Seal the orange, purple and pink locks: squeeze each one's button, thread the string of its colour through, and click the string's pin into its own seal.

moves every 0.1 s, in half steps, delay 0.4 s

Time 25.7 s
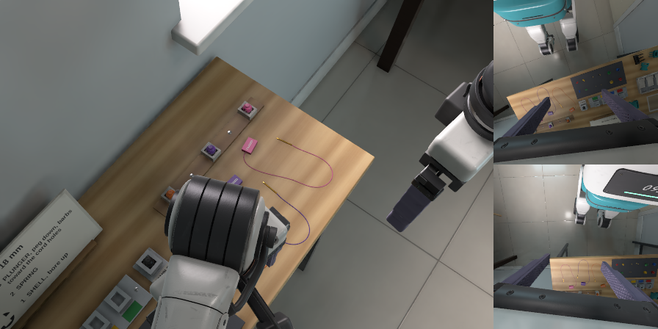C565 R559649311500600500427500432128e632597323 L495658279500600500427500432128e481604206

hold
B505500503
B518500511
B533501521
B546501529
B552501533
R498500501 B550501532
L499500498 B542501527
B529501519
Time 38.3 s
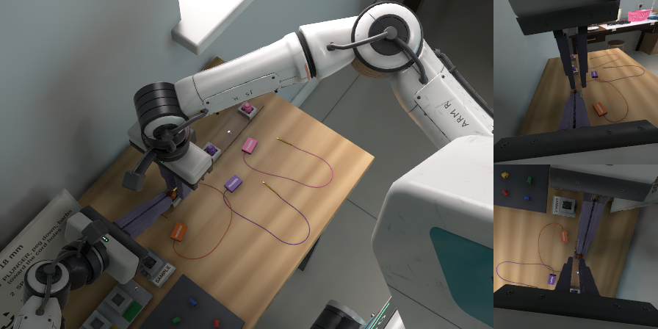C565 R474717337500600500420500560015e545633354 L468721334552550569580500440001e442657219

R502512499 L485500480
L479500473
R502506499 L475498468495500504500
R501496497 L474494464487500511500
R494488494495500504500 L474490464482500514500e503436495
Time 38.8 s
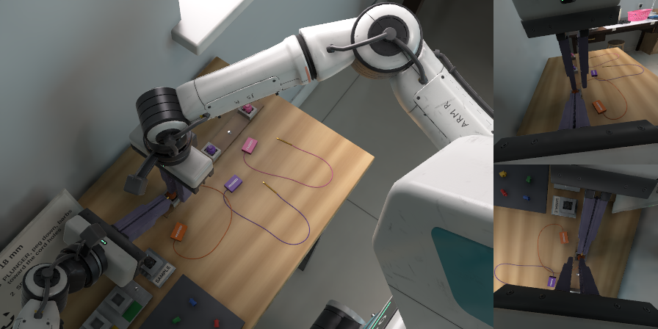C565 R474718337499600500420499560015e545633354 L465721331552550569580500440001e442657217

R482488485487500511500 L477490470481500513500
R474492479478500516500 L486492482486500509500
R471498476474500517500e518518522
R471500476473500519500 L499500498
R469502476475500519500
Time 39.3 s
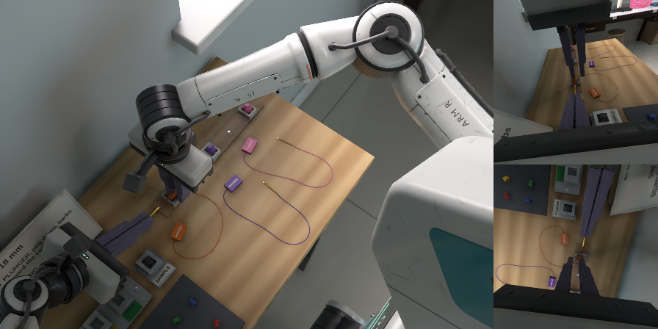C565 R472716335496600495420499560015e546634356 L459719323547562563580500440001e442646213

R474508479478500518500
R482516483484500514500
R487520487488500508500
R491520492491500505500
R496516495
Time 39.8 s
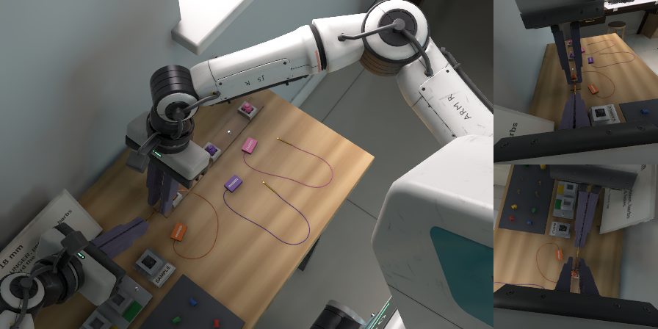C565 R464717329479594473420500560015e551641361 L458719322546564561580500440001e442644213

hold
hold
hold
R500500500501500502484
hold
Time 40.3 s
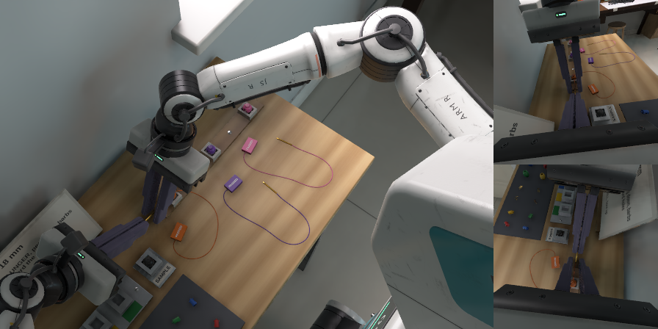C565 R462721327475591466420500560015e552646363 L458719322546564561580500440001e442644214

hold
hold
hold
hold
hold
R500500500
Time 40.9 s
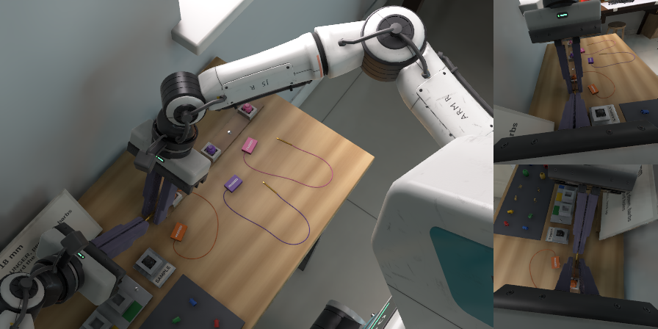C565 R462721327474591466420499560005e552646363 L458719322546564561580500440001e442644214

hold
hold
L500500500500500500526
hold
hold
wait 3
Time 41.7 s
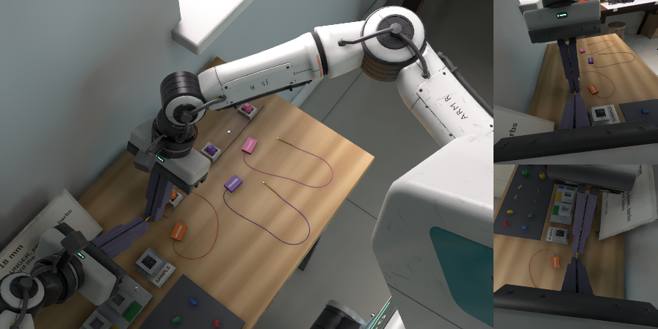C565 R462721327474591467420499560001e552646363 L458719322546564561580500440022e442644214

L500496500
L499486498
L500476494
L505472490
L523478482
L549492471500496500500
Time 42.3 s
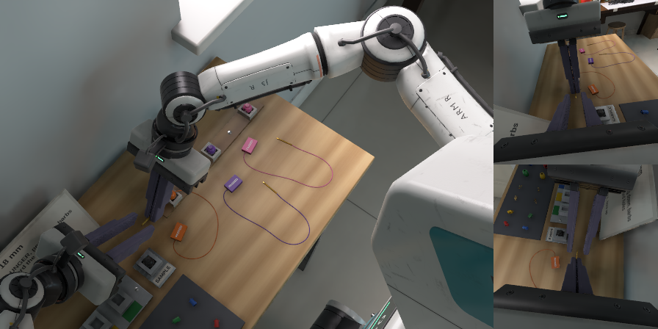C565 R462721327474591466420500560001e552646363 L458717321546564561580500440027e442643213

L562506484500484500500
L558516517500464500500
L544524532500460500500
L526530527500474500500
L513532519500488500500
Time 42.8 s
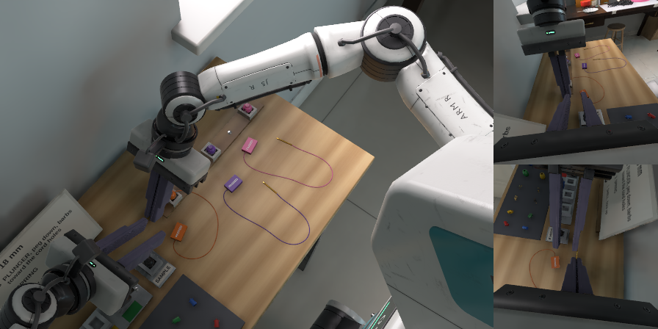C565 R462721327474591466420500560001e552646363 L469714318539564566586500448027e443637206

L505528509
L501522504
L499516503
L498510501
hold
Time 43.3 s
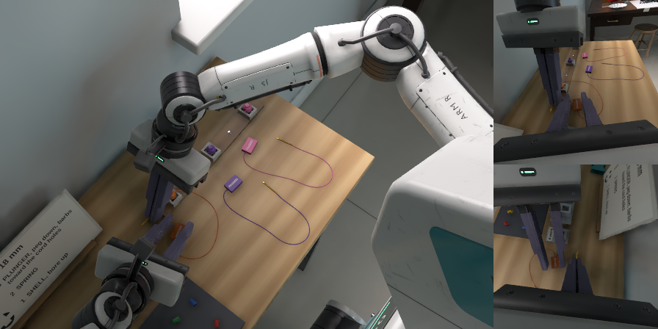C565 R462721327474591467420499560001e552646363 L474722323527564571593500464027e445633215

hold
L500502500500500500472
hold
hold
hold
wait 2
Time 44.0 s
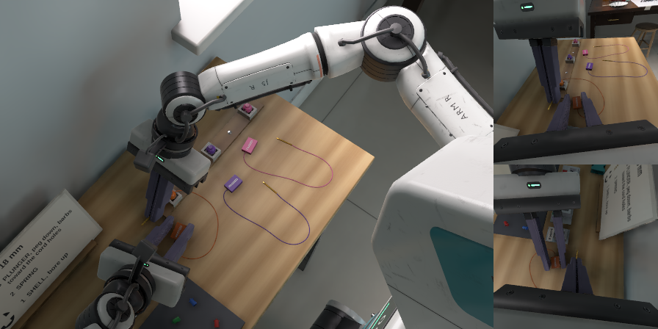C565 R462721327474591466420499560001e552646363 L474724323528564572593500464028e444635216

L498498501
L497488499500498500500
L498476494500494500500
L492474482500476500500
L484478465500460500500
R502500499500496500500 L479482461500454500500e523444493
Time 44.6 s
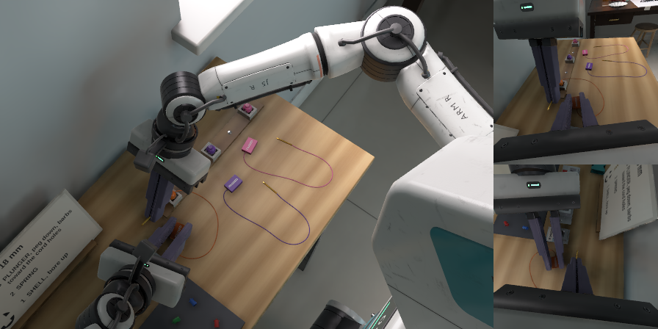C565 R462721327474591466420500560001e552646363 L474723323528564571593500464019e445634215

R504500499504484499500 L474490473500456500500e514470498
R507500496508470498500 L476500485498466501500e506490504
R513498494511454496500 L487500494498482501500
R515498495515446495500
R515498495515442495500
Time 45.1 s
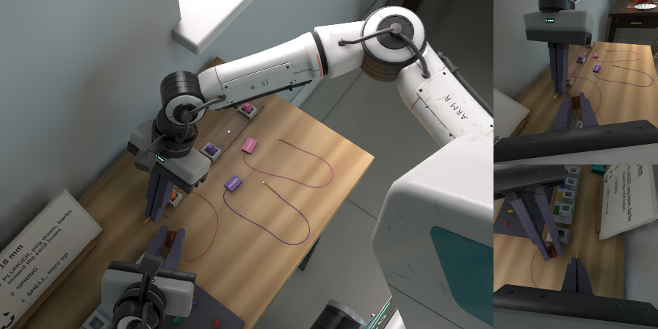C565 R462721327475591466418499558001e551646363 L470717316505564577600500494019e450621214

R514500498513444496500
R512500498511456496500
R509498497509470497500
R504498501506484498500
hold
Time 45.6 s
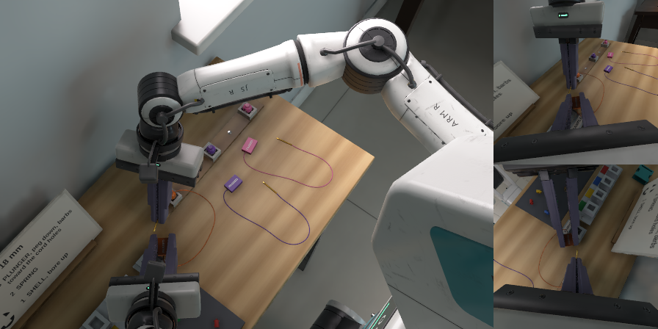C565 R466721325496596471400499509001e543646356 L468717314496565576600500506019e450620215

hold
hold
L499500504
L501500510e497508503
L501500515e495512504
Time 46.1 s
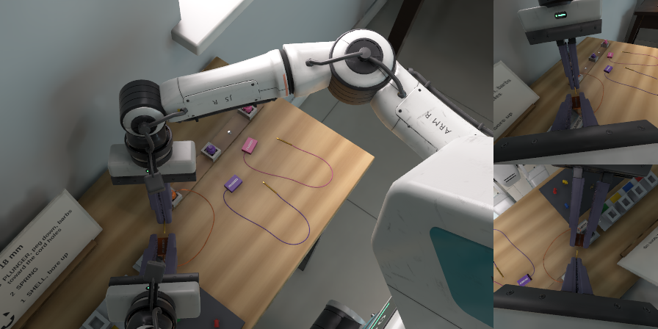C565 R468720325502597475400500494001e540646353 L468717315496565576600500505019e450620215

L499500515502498499500
L499500517
R499500498 L499500521
R501500496498500501500 L498498526
L498498526
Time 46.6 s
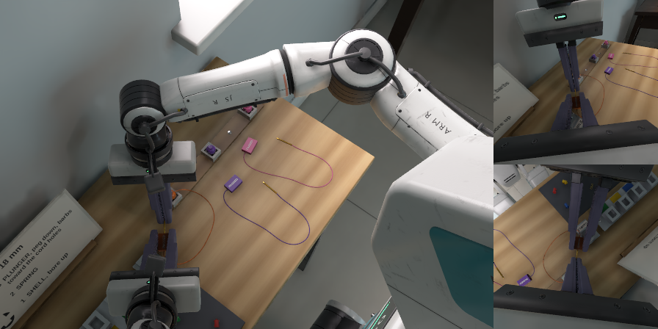C565 R467720325502597475400500494001e540646354 L468717317495564576600500506019e449622216

L498496526
L499498521
L497496518
hold
hold
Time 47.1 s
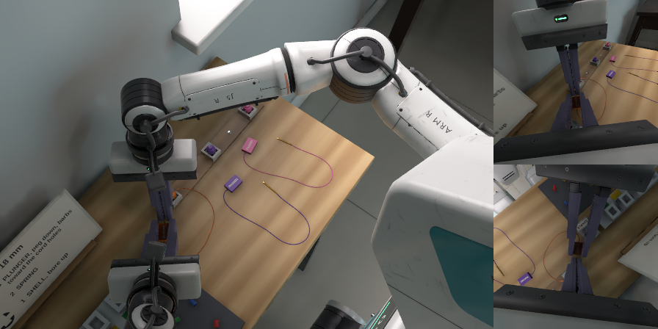C565 R468721327501597477400500495001e541646354 L468718322496565576600499506019e451621221

L497496509
L497496503
L499496496
L499496490
L499498490
L499500492
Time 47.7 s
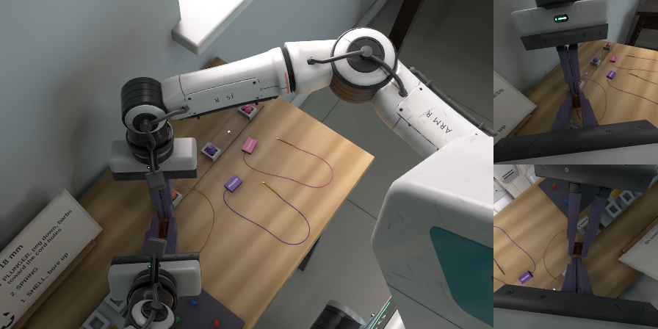C565 R468721327501597476400500495001e541646354 L468717321495565576600500506019e451621220

L500500494
hold
hold
R499500503500500500514
hold
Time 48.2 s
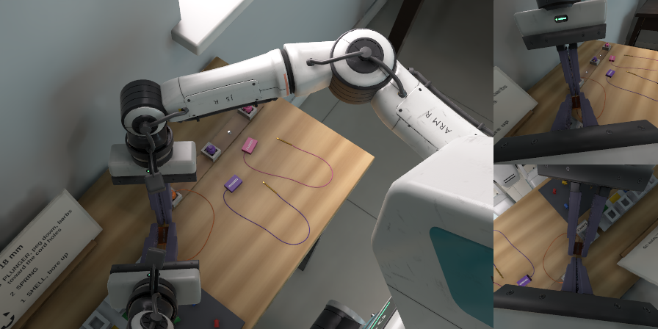C565 R467720325501597474400500495001e540646354 L468717319495564577600500506019e449622217

hold
hold
R501498502
R501486502
R503474503502504499500
R513472506501518497500 L507504502
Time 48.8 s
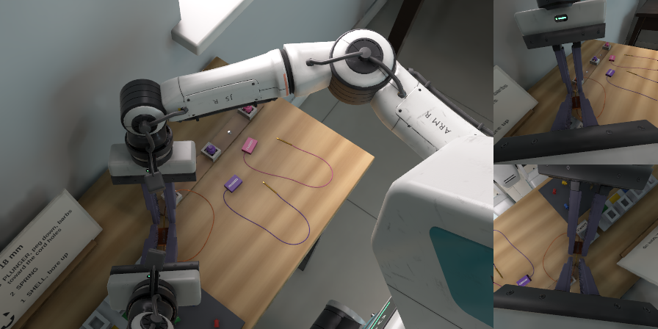C565 R467720325501597474400500494015e540646354 L468717319495564577600500506019e449622217

R526480508503536495500e535466522 L512510504
R537492511502550493500 L516514505
R544500511504560492500 L516516503500502500500e492520509
R546504512504562492500 L511518503e491526505
R546502512503562491500 L505520503e491526503
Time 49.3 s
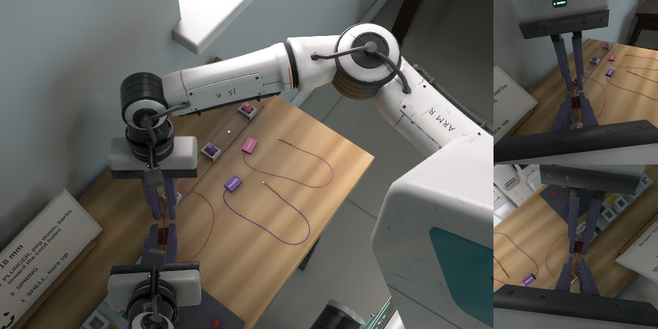C565 R469716326500597475400501505015e544641356 L469718319495564577600500506019e449623218

R546504512503564491500 L501516502e491524499
R546504512504564492500 L500512500e489520493
R547504514504562492500 L499506498e494512496
R547502514503562491500 Le499502498
R549504513503564491500
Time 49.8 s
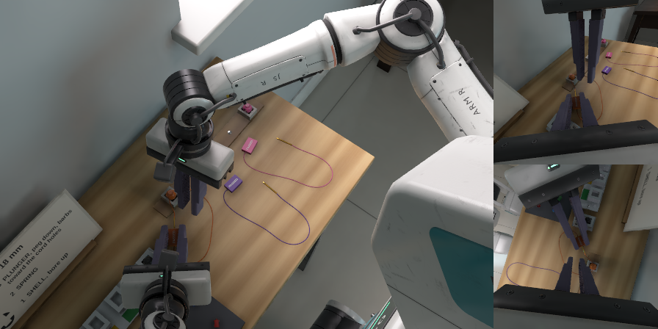C565 R483716330494598481423507563015e557633363 L472723320496564577600500505019e447629220

R549504513503564491500
R549504513503562491500
R548504512504562492500
R548504512504564492500
R548502512503564491500
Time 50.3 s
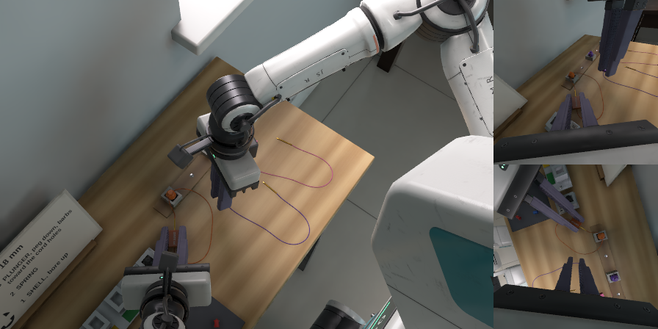C565 R496717333492599489473508596015e568626366 L472724320496564577600500505019e446631219

R551504513503564491500e528496508
R551506515503566491500e533516518
R548510512504562492500e528514514
R541516510504552492500e520514510
R525528506503532495500e506524513
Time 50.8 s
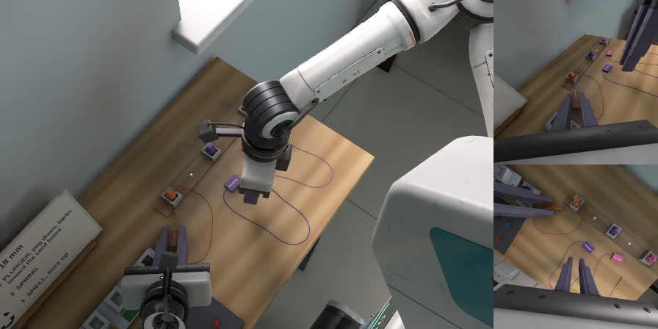C565 R508718336495600496528505596015e577621366 L472724320496564577600500505019e446631219

R509536503501514497500e493528511
R502530499e491516505
R499518498e494506502
R500508500
hold
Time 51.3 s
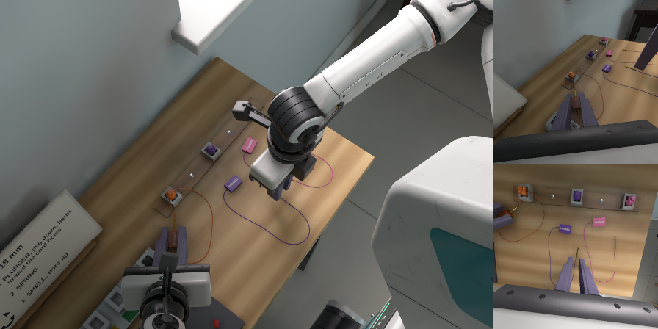C565 R519723339500600500567500574015e581627370 L472724320496564577600500505019e446631219

hold
R500504500500500500484 L500502500498500501510
L500502500498500501509
hold
hold
L503502501
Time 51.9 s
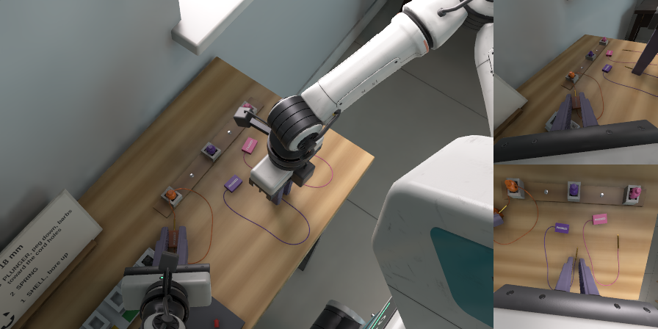C565 R519726339500600500568500574015e580628370 L472724320496564577600500505019e447630220

hold
R501496502500494500500 L503490501e499500492
R501484502500488500500 L503472501e501488483
R493474511500476500500 L502452508502504499500e507472483
R482476527500458500500 L508442518506510498500
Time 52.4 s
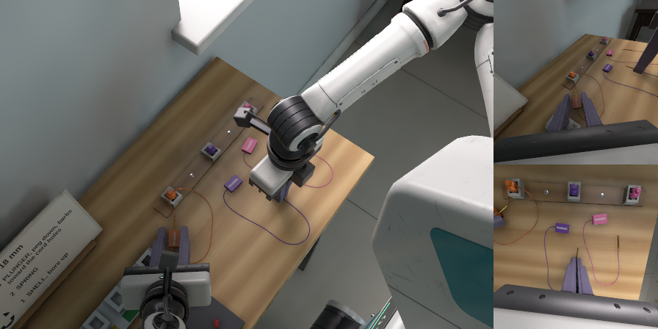C565 R519726339500600500567500574001e580628370 L472723320496565576600500506028e447630220

R469486542499444498500 L521452544511520496500
R466494549499438498500 L534476573517536494500
R462498552500436500500 L545496591523548493500
R462498552501436502500 L548500596527550491500
R462498552501436502500 L548500594527550493500
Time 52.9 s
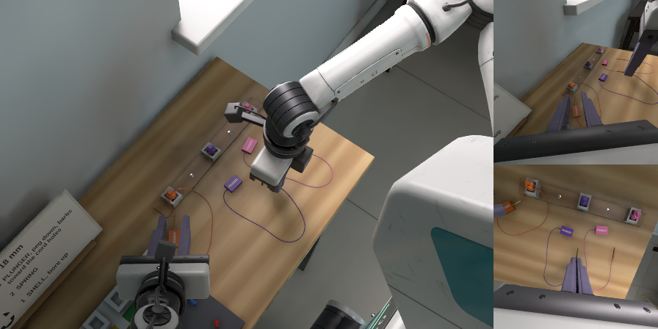C565 R515721344500600500542500591001e581628370 L474712325503561579600499497028e448625217

R464498552501434502500e480510498 L547500592527552493500
R464498550500436500500 L539506574523542493500
R467498547502438499500 L526514546515526495500
R469500540503438501500 L514516525508512498500
R471502535501434502500 L506518511504504499500
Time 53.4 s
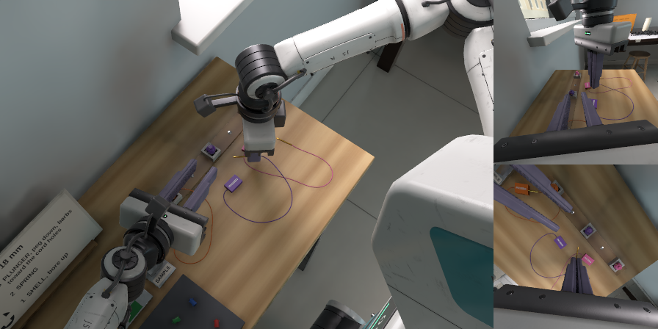C565 R505720359500600499481500598001e576633371 L487711351545541579587498451028e445653229

R475502527500438500500 L501518502
R479502520500452500500 L500518500
R487502511501470502500 L499518498
R495502504501486502500
hold
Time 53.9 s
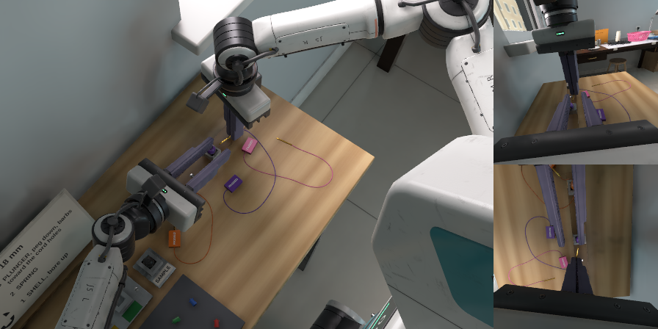C565 R497720369500600500429501571001e570638371 L491715357557534575580500440028e448665237

R500500500
hold
R497500499500498500500
R495500497500494500500
R492502494500492500500
R491502492500492500500
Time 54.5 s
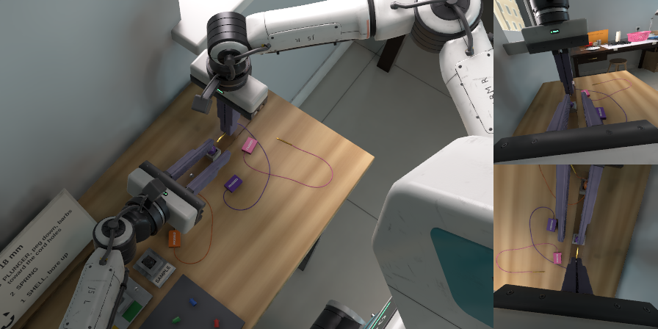C565 R495720371500600500420500560001e569639370 L491716357557533576580500440028e448667236

R491500490500494500500
R490500489
R487500487
R486500484
R486500484
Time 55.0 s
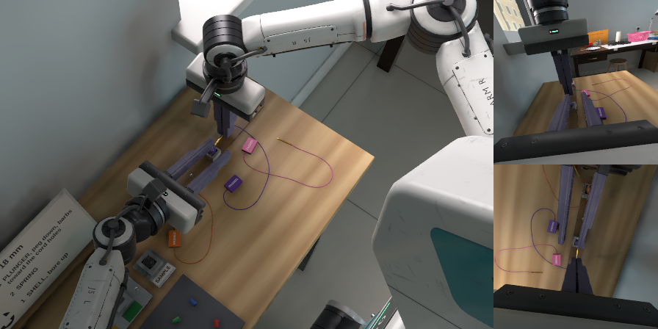C565 R493720369500600500416500555001e567639370 L491716357557533576580500440028e448667236

R489502485
R492500490 L499504498
R495498497 L499496498
R498496501 L491490499495500504500
L475492502490500508500
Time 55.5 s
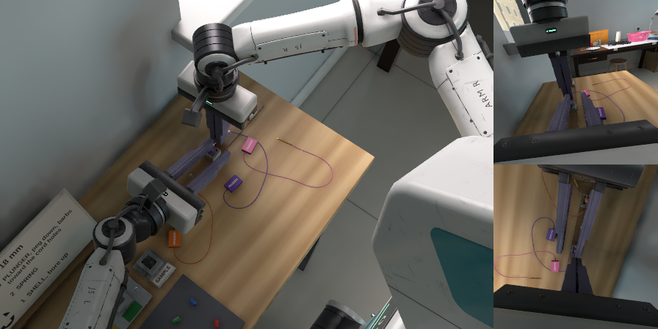C565 R490721365500600500416500554001e564639368 L491716357557533576580500440028e448667236

L469500502486500509500
L477518499485500511500
L485530501485500511500
L492528501488500508500
L497520499493500504500
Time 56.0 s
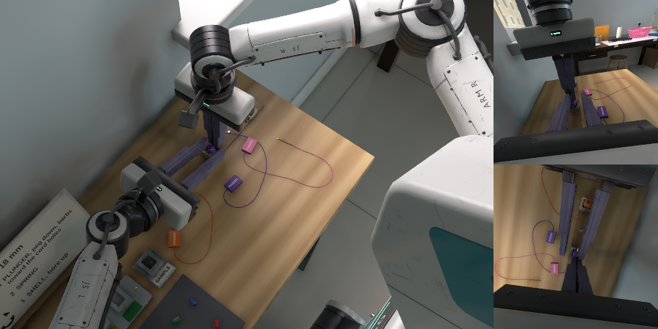C565 R489720364500600500416500555001e563639368 L487714357555540573580500440028e448660238

hold
hold
hold
hold
hold
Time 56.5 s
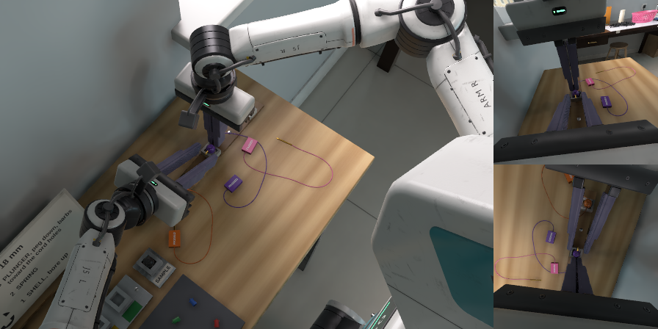C565 R489720364500600500416500554001e563639368 L485720357552550569580500440028e450656242

L502500499
hold
hold
hold
L500500500500500500472
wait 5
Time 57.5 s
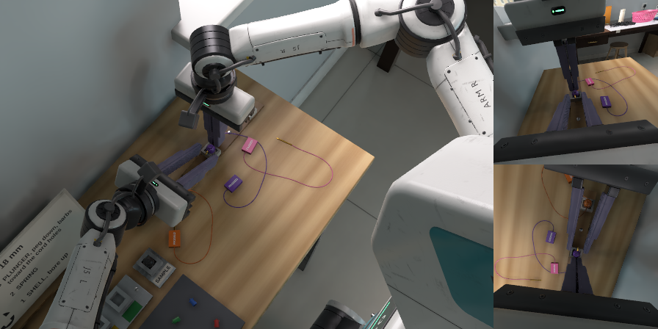C565 R489720364500600500416500555001e563639368 L485720357552550569580500440024e450656242

hold
hold
R500500500500498500514
hold
hold
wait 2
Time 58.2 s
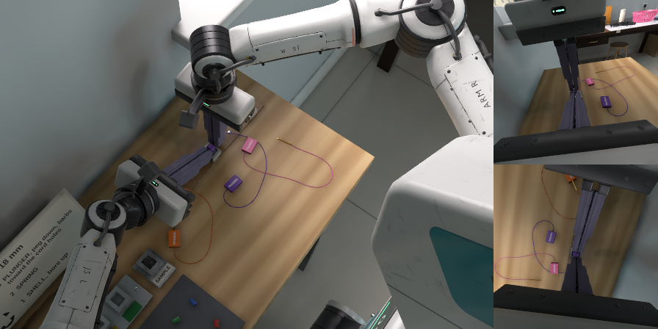C565 R490720364500600500416500554001e563639368 L485720357552550569580500440002e450656242

hold
R500496500500504500500
R502486499500510500500
R505482490500510500500e503482497
R510484478500508500500
R509494476 L500502500
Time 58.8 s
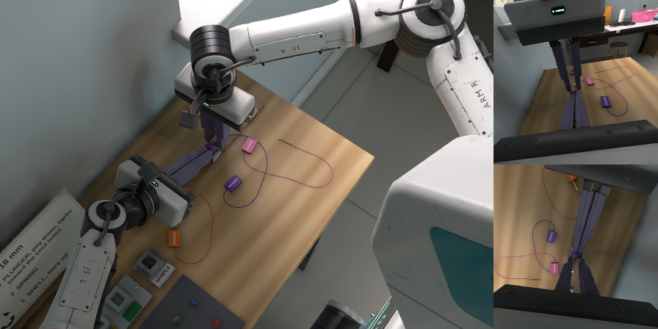C565 R489720364500600500416500554015e563638368 L485720357552550569580500440001e450656242

R505508484
R500516494 L500504500
R499516498
R502514499 L497502497
R502512499499500498500 L492500490
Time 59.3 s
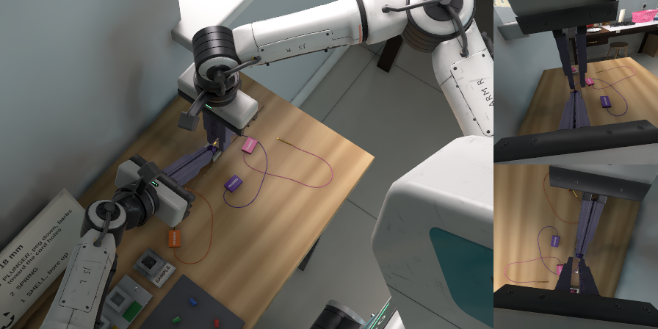C565 R491717360499600500420499560015e565635368 L485720357552550569580500440001e450656242

L485500480
L479500473
R503504501 L475498468495500504500
R502494499 L474492464485500511500e499436490
R496488495494500502500 L474490464482500514500
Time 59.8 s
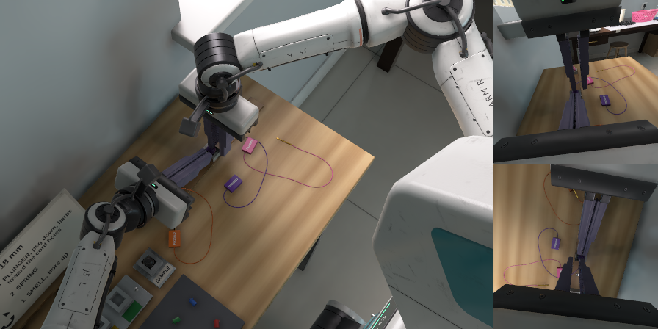C565 R491718360499600500420499560015e564636368 L484721355552550569580500440001e449656239

R485490486486500509500 L478490471481500513500
R475494481480500515500 L485494480486500509500
R469498476475500519500
R468500475473500519500
R469502476473500519500
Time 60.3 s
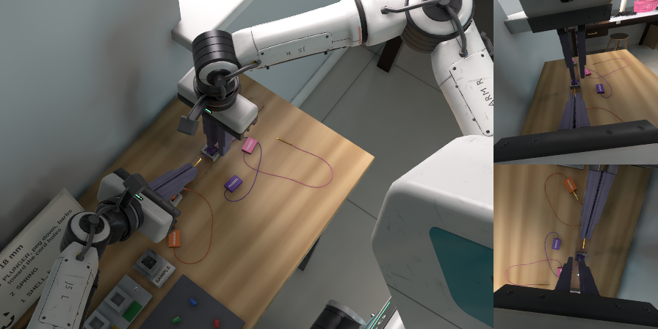C565 R490717359498600497420500560015e565636368 L477719346547560564580501440001e448643236

R474506479477500518500
R482516483484500514500
R487522487490500509500
R492520490493500504500
R496514495495500504500
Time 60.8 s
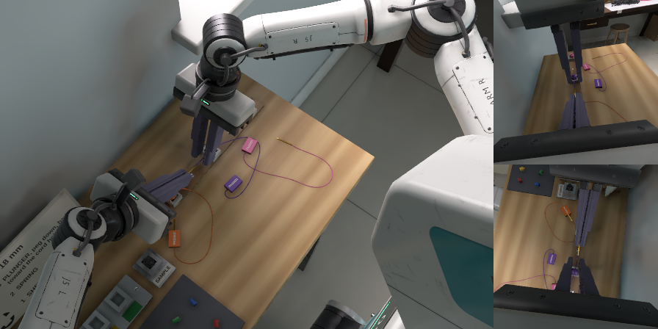C565 R482717352481594473420501560015e570645372 L476719345546564561580500440001e449641236

hold
R500502500500500500500
hold
hold
R500500500500500500484
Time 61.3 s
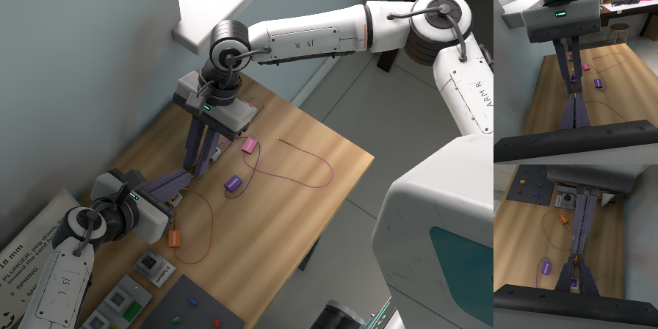C565 R479721350474590466420500560015e571649373 L476719345546564561580500440001e449641236

hold
hold
hold
hold
hold
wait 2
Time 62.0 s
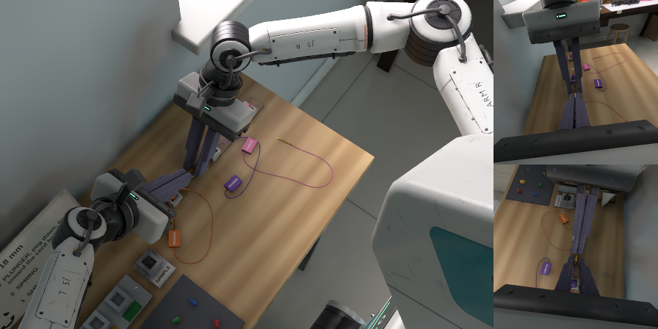C565 R479721349475591466420500560002e571649373 L476719345546564561580500440001e449641236

L500500500500500500526
hold
hold
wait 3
L500496500
L499486498
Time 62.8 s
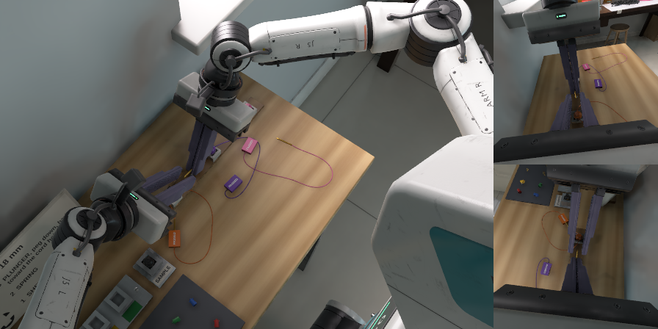C565 R479721349475591466420500560001e571649373 L476719345546564561580500440027e449641236

L500476494
L504470488
L522478478
L546490466
L563502469500502500500
L566508489500506500500
